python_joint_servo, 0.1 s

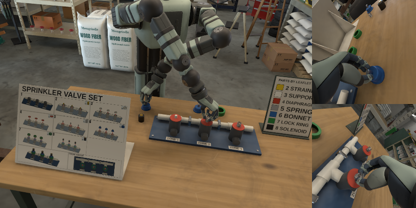R joints 115 -6 22 84 -5 -3 -39, 552 33 110, -1 -1 -100, 63 78 -1, 10, tips 13 28 104, 19 51 105, 6 50 105, -8 36 49. L joints 88 -7 60 111 31 37 -57, 276 -152 44, 0 -1 -100, -36 93 0, 14, tips 13 -27 104, 20 -52 105, 5 -54 105, -8 -34 56. Torso joints 800. Base. Camera 1171 -449 707, -76 30 -58, 33 94 4
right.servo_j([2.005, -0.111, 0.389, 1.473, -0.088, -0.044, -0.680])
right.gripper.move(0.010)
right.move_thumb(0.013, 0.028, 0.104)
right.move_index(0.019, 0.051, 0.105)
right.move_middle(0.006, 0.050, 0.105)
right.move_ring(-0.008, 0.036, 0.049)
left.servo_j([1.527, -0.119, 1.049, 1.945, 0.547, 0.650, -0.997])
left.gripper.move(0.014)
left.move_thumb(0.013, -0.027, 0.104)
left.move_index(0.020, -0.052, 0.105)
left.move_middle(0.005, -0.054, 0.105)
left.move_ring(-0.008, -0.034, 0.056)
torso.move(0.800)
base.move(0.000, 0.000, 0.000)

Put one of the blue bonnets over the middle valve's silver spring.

right.servo_j([1.996, -0.113, 0.387, 1.466, -0.089, -0.041, -0.681])
right.gripper.move(0.008)
right.move_thumb(0.013, 0.029, 0.104)
right.move_index(0.020, 0.051, 0.105)
right.move_ring(-0.008, 0.035, 0.049)
left.servo_j([1.528, -0.118, 1.049, 1.945, 0.546, 0.649, -0.998])
left.gripper.move(0.006)
left.move_thumb(0.013, -0.030, 0.104)
left.move_index(0.020, -0.046, 0.105)
left.move_middle(0.005, -0.050, 0.105)
